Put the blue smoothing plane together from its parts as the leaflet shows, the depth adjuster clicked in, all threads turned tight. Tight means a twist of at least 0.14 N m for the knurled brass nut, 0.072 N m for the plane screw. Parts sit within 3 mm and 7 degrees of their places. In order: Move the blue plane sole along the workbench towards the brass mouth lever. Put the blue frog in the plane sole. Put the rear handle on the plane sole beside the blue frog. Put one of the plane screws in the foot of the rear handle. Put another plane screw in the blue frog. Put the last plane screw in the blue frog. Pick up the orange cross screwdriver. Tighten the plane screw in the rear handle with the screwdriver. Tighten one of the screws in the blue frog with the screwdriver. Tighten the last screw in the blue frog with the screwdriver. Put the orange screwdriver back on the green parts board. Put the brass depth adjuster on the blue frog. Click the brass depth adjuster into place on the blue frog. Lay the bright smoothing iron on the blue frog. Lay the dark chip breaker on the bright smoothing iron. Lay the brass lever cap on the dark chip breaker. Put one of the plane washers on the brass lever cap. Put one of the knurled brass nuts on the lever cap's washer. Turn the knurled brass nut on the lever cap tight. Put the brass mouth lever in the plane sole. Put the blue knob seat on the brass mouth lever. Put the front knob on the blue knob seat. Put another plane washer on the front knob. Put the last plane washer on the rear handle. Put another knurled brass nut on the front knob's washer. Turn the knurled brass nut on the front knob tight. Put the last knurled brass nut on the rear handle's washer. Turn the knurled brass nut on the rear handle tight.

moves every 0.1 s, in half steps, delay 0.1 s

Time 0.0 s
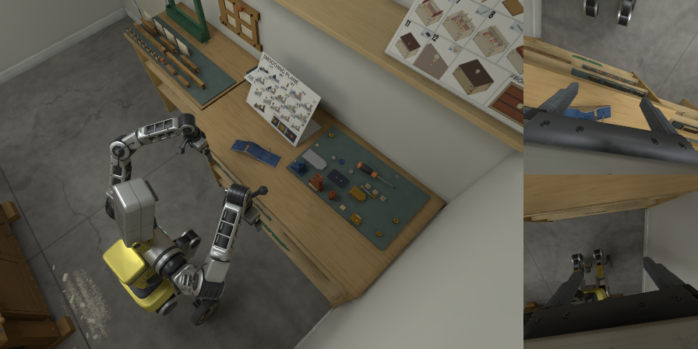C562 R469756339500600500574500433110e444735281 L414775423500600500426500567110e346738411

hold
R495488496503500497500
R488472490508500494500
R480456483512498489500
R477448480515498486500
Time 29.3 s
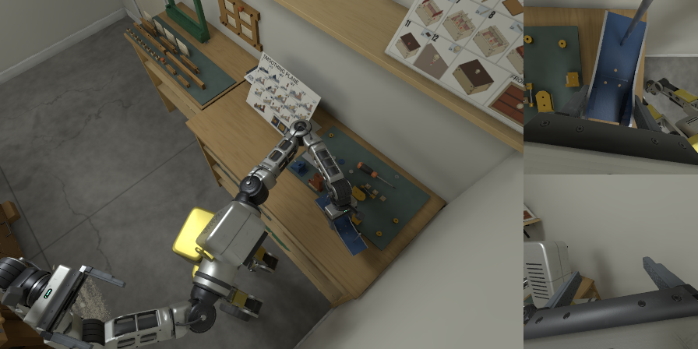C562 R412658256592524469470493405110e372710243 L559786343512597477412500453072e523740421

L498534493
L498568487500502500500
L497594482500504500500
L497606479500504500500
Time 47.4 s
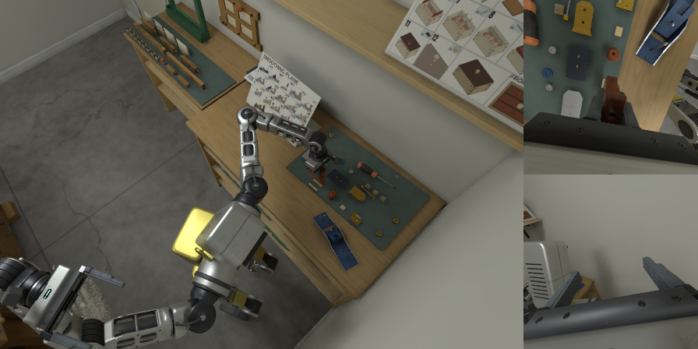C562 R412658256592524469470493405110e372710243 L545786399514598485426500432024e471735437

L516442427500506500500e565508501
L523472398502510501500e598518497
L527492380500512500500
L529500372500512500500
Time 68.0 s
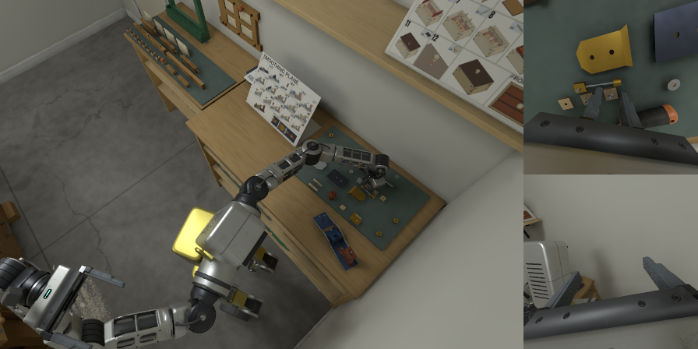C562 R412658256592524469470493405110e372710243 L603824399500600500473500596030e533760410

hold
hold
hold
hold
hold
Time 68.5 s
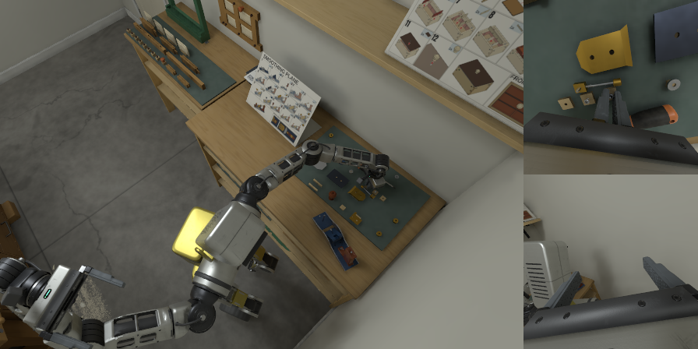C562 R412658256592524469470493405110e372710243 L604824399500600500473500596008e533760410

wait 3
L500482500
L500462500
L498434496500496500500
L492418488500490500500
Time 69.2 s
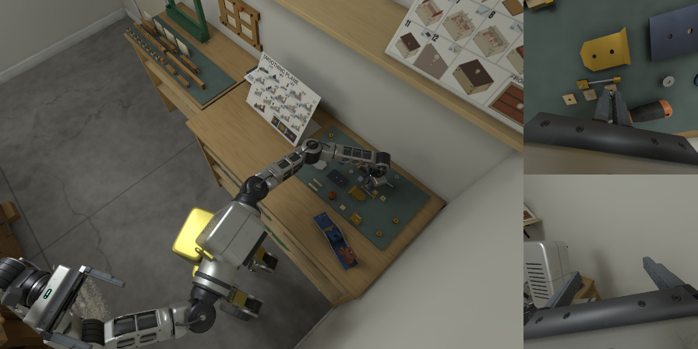C562 R412658256592524469470493405110e372710243 L603816399500600500472500596008e532757411

L478432468500474500500
L463458442500456500500
L450482417500438500500
L439496402499424502500
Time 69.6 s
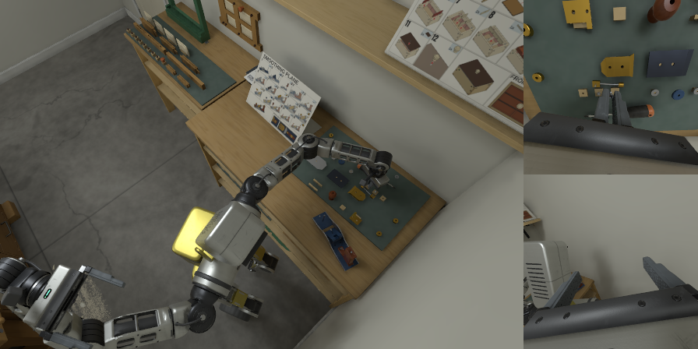C562 R412658256592524469470493405110e372710243 L596805387501600500444500583008e529755415

L434500393499418502500
L433500391499416502500
L434500390499416502500
L436502391499416502500
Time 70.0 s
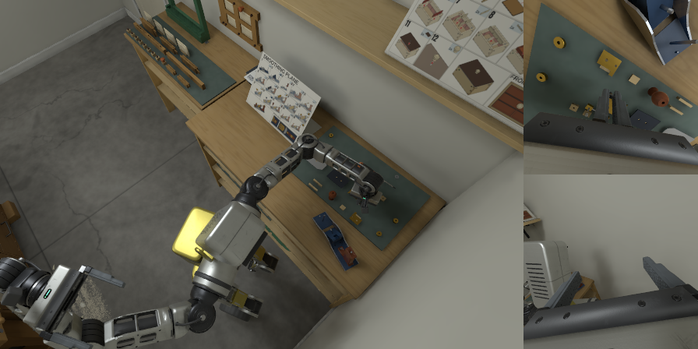C562 R412658256592524469470493405110e372710243 L582805364501600500406500534008e530756414

L436502391500416500500
L436502394500418500500e530516460
L441504404500426500500e531512455
L450510420497436500500
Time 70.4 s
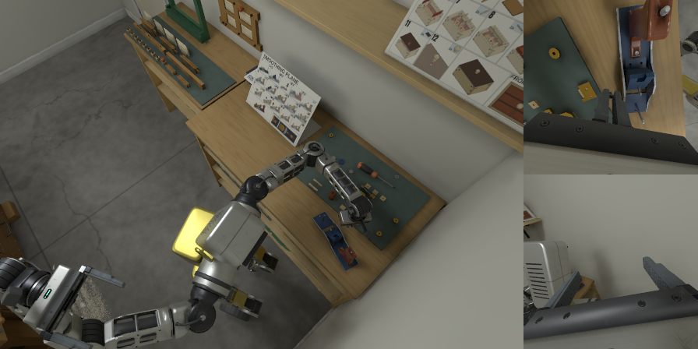C562 R412658256592524469470493405110e372710243 L568805341500600501403501476008e536760405

L466528447497458500500
L484544473500478500500
L494544489500490500500
L498532496
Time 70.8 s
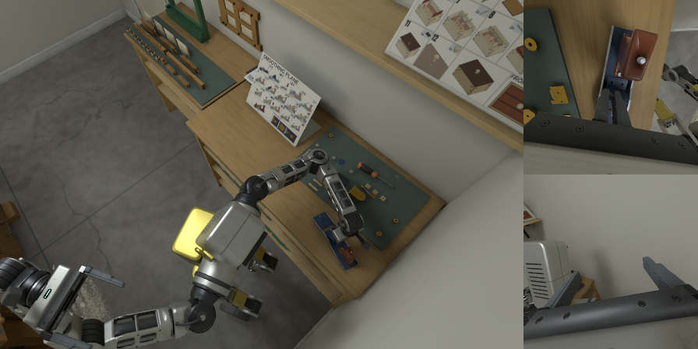C562 R412658256592524469470493405110e372710243 L563813334500600500410500456008e538764401

L500516500
hold
hold
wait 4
L500512500
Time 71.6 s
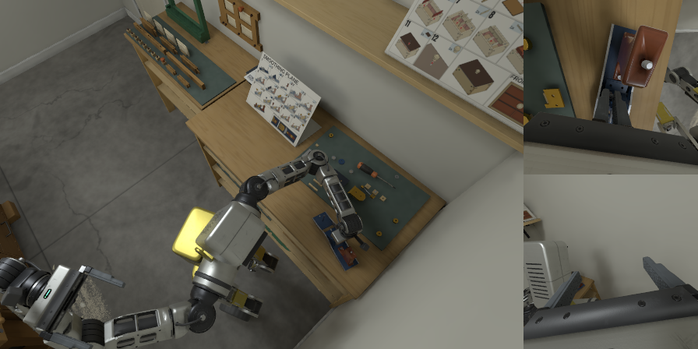C562 R412658256592524469470493405110e372710243 L563815334500600500410500456008e538765401

L500522500
L500530500
L500532500
L500526500
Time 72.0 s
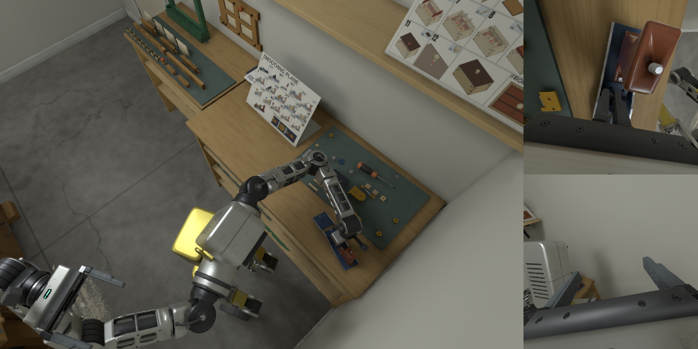C562 R412658256592524469470493405110e372710243 L564820334500600500410500456008e537767401

L500518500
L500510500
L500506500
hold
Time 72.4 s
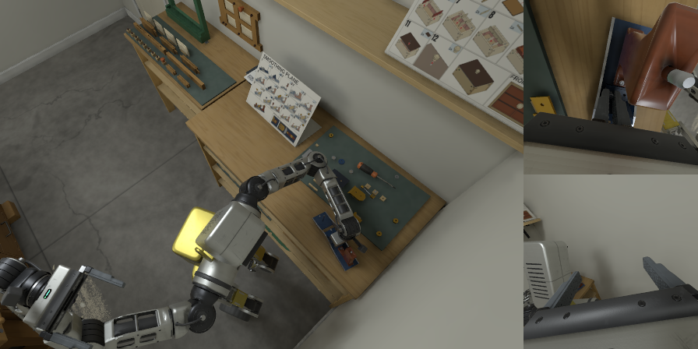C562 R412658256592524469470493405110e372710243 L563823334500600500410500456008e537768401

hold
hold
L500502500
L500504500
L500506500
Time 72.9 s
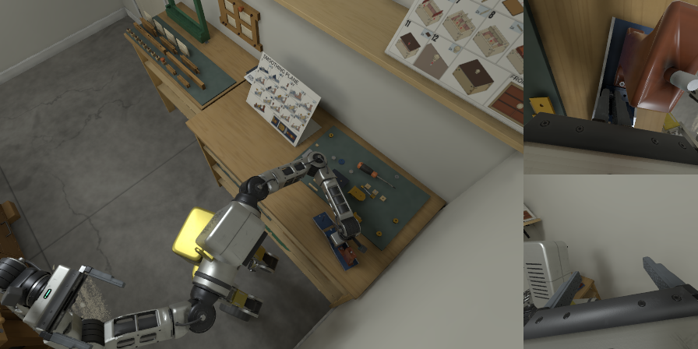C562 R412658256592524469470493405110e372710243 L563824334500600500410500456008e537768401

L500506500
hold
hold
hold
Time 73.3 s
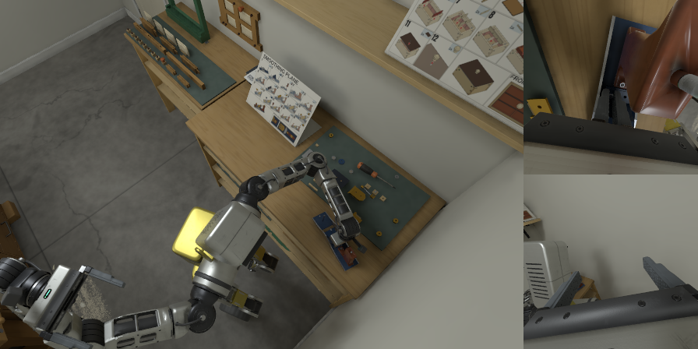C562 R412658256592524469470493405110e372710243 L563825334500600500410500456008e537768401

L500500500500500500510
L500500500500500500509
hold
hold
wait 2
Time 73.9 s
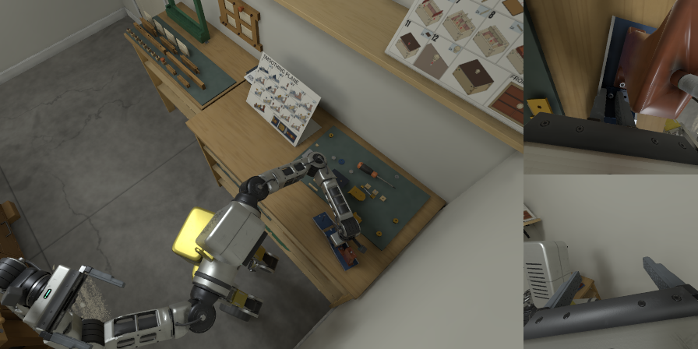C562 R412658256592524469470493405110e372710243 L563825334500600500410500456017e537768401

L500490500
L500476500
L503454503500502500500
L506434508500506500500
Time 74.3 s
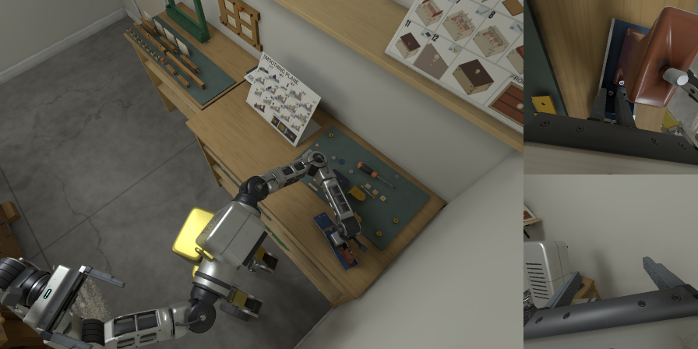C562 R412658256592524469470493405110e372710243 L564819334500600500410500456017e537766401

L520436526500516500500
L542458549500532500500
L561480574502546501500
L575494591500558503500
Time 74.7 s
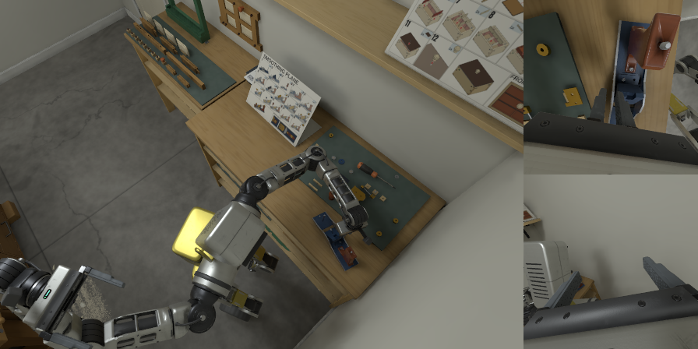C562 R412658256592524469470493405110e372710243 L572810344500600500403500477017e535761406

L581500599499564502500
L584500602500566500500
L584500602501568498500
L584500602501568498500
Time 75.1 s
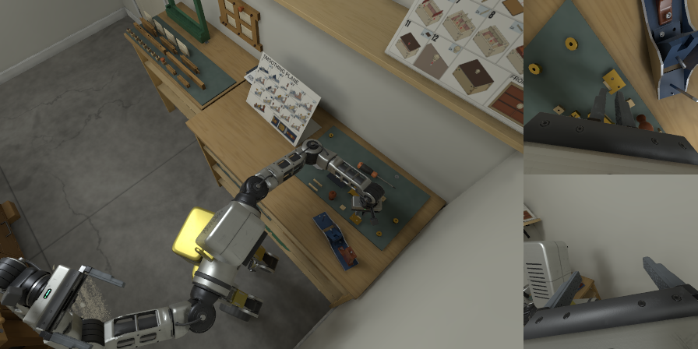C562 R412658256592524469470493405110e372710243 L590810366500600500403500525017e533758410

L582502601500566500500
L581502596500564500500
L570504582501556498500
L553506561501542498500
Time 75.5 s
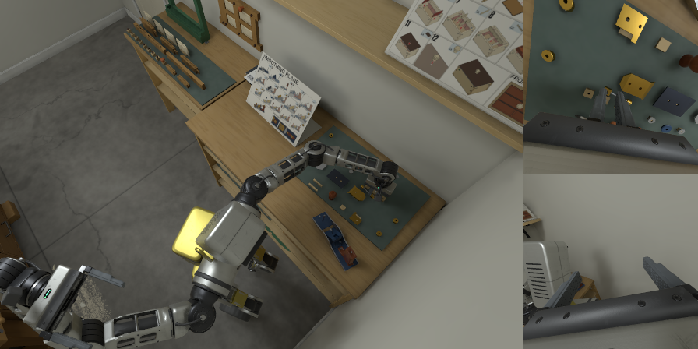C562 R412658256592524469470493405110e372710243 L606810387499600499425500566017e537757405

L532512536501526498500
L514520515501512498500
L505518504
hold
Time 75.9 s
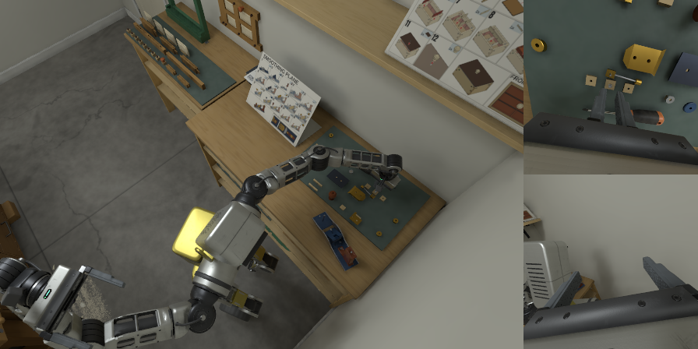C562 R412658256592524469470493405110e372710243 L611813392500600500433500574017e539757401

hold
hold
hold
L500502500
hold
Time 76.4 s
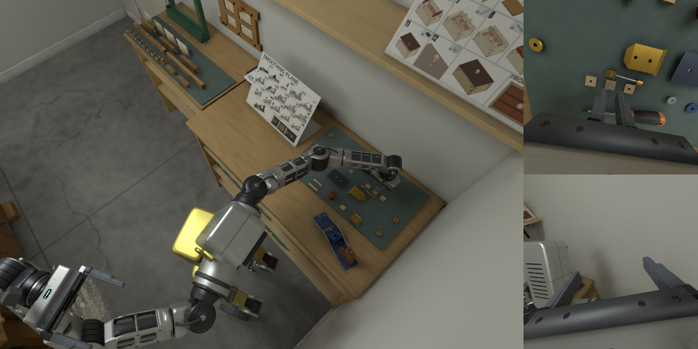C562 R412658256592524469470493405110e372710243 L611813392500600500433500574017e539757401

hold
hold
L500500500500500500513
hold
hold
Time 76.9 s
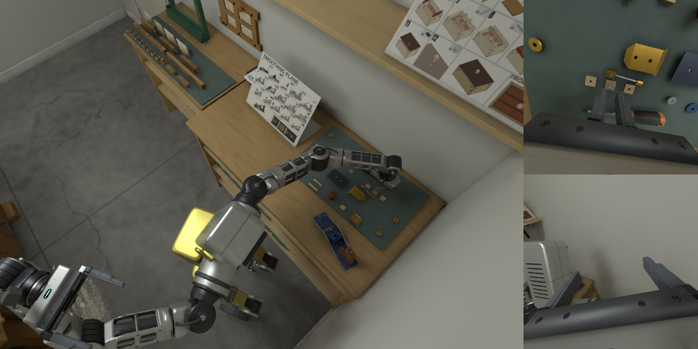C562 R412658256592524469470493405110e372710243 L611814392500600500433500574030e539757401

hold
L500504500
L500512500
L500526497
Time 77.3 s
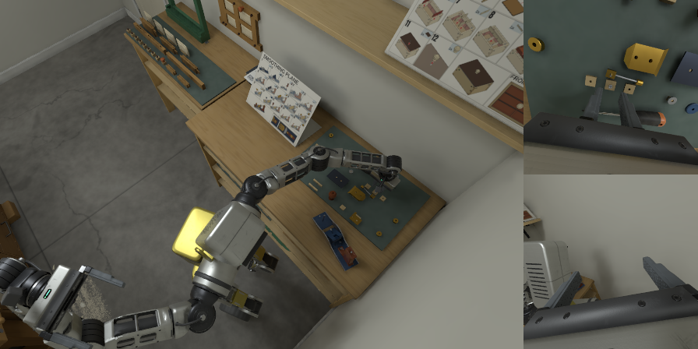C562 R412658256592524469470493405110e372710243 L611815392500600500433500574030e539758401

L501540498
L500542500
L500532500
L500518500
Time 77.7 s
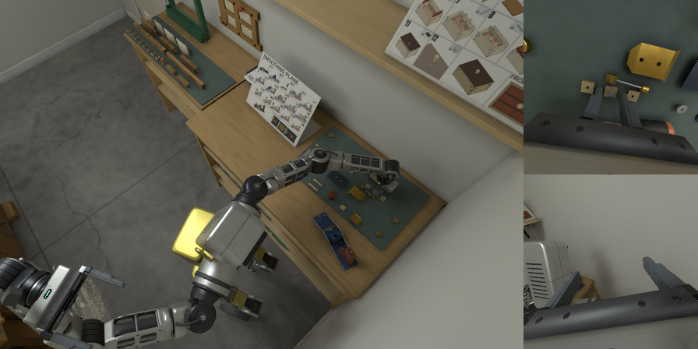C562 R412658256592524469470493405110e372710243 L611823392500600500433500574030e539761400

hold
hold
hold
L500500500500500500470
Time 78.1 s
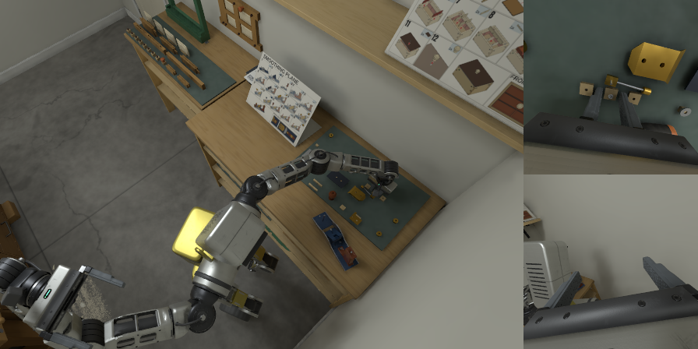C562 R412658256592524469470493405110e372710243 L611823392500600500433500574030e539761399

hold
hold
hold
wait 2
L500482500
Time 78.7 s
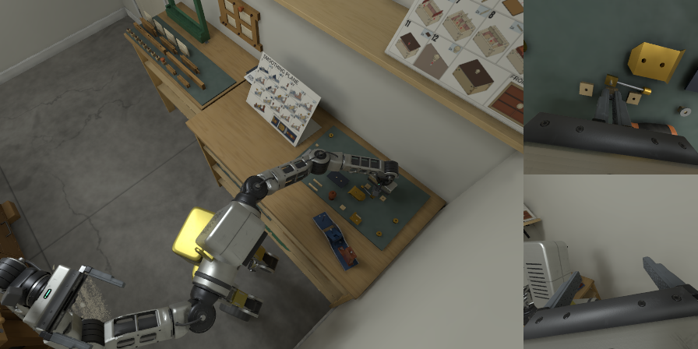C562 R412658256592524469470493405110e372710243 L611824392500600500433500574008e539761399

L501462498
L497436497500498500500
L491420489500494500500
L472430471500480500500
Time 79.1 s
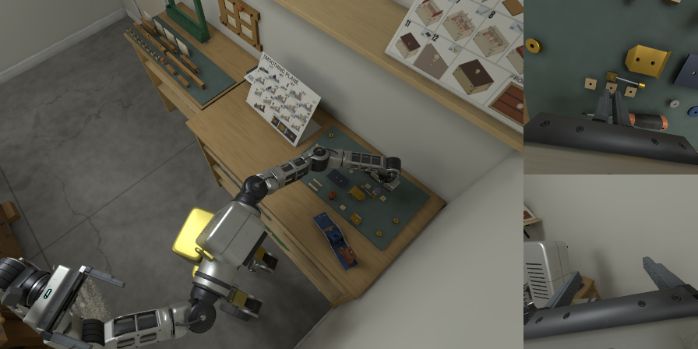C562 R412658256592524469470493405110e372710243 L610811390500600500431500573008e539757402

L454456447500468500500
L434480424499454502500
L418494408499444502500
L411502401499438502500
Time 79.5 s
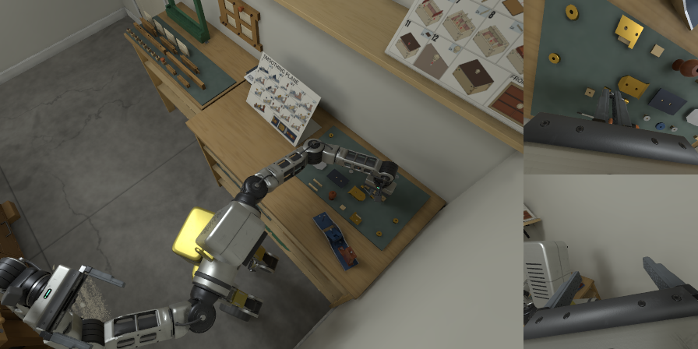C562 R412658256592524469470493405110e372710243 L597805375501600500412500547008e533756410

L411502399499438502500
L411502399499438502500
L412502397499438502500e510508485
L412502397499436502500e518508476
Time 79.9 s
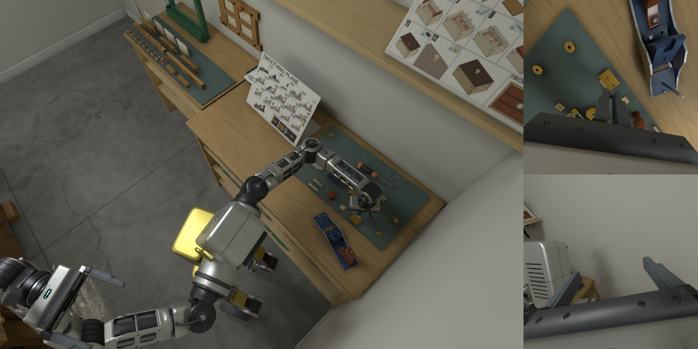C562 R412658256592524469470493405110e372710243 L578805353501600500400501503008e533758410

L412502400499438502500
L420506409499446502500
L434512424499454502500
L457530449499468502500
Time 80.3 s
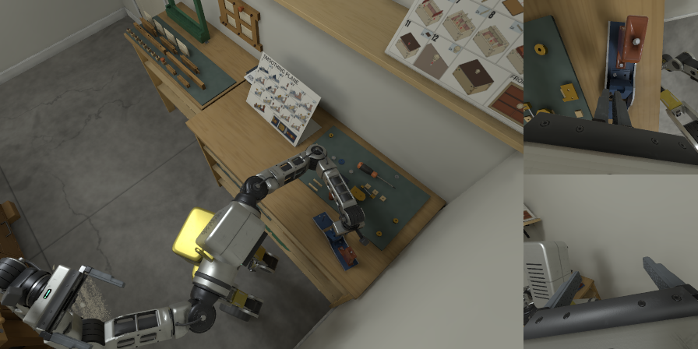C562 R412658256592524469470493405110e372710243 L561806334500600500407500463008e538761402

L478544473500484500500
L492542491500494500500
L497532497
L499518502
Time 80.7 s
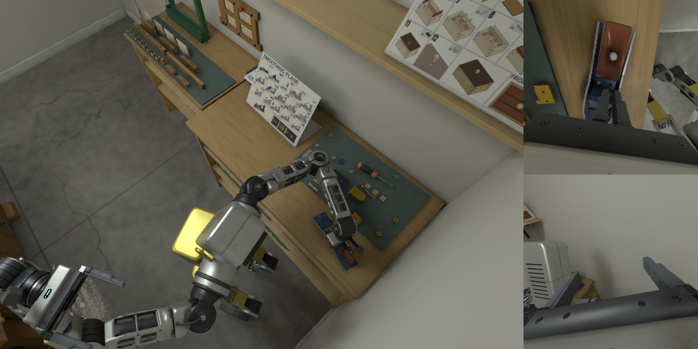C562 R412658256592524469470493405110e372710243 L558814331500600500410500456008e538765400

hold
hold
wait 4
L500510500
L500522500
